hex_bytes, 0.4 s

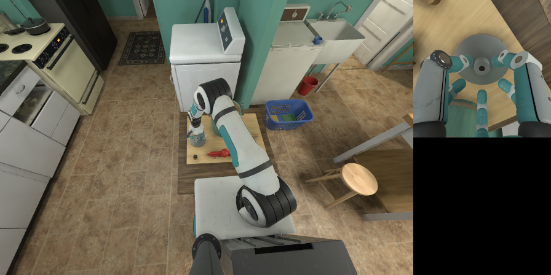R -69 954 571, 0 100 0, 5 0 100, 57, tips 0 -36 147, 35 -11 147, 22 30 147, -22 30 147, -35 -11 147. Base. Camera 1039, 0 86 51, 100 0 0

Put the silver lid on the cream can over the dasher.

7FC7F7843800800800B108008418007C181E8017D97CF8018287BF80183C8167FF800800800
